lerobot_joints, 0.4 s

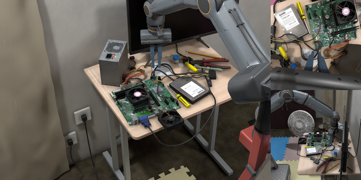R joints -2 50 75 3 59 27, 791 32 62, -9 5 -99, 44 90 1, 16. Torso joints 456. Camera -564 814 1312, 67 -33 -67, -48 -88 -4
{"j1.pos": -2.5, "j2.pos": 50.3, "j3.pos": 75.2, "j4.pos": 2.8, "j5.pos": 59.1, "j6.pos": 27.0, "grip.pos": 12, "t1.pos": 455.6}

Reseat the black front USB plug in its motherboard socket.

{"j1.pos": -2.7, "j2.pos": 50.8, "j3.pos": 75.7, "j4.pos": 2.7, "j5.pos": 58.1, "j6.pos": 27.2, "grip.pos": 12, "t1.pos": 455.6}
